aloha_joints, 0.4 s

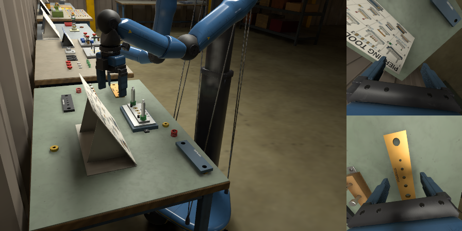R joints 88 2 91 0 -93 -147, 93 -587 56, 0 0 -100, -85 52 0, 82. L joints -21 49 67 0 -115 21, 639 -3 325, 0 0 -100, 0 100 0, 94. Torso joints 845. Base. Camera 1257 709 691, -73 -52 -44, -60 80 5
[-0.373, 0.850, 1.161, 0.000, -2.011, 0.373, 1.00, 1.541, 0.041, 1.586, 0.004, -1.627, -2.561, 0.88, 0.845, 0.000, 0.000, 0.000]

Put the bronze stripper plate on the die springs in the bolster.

[-0.374, 0.850, 1.161, 0.000, -2.010, 0.374, 1.00, 1.539, 0.047, 1.574, 0.004, -1.621, -2.560, 0.88, 0.845, 0.000, 0.000, 0.000]
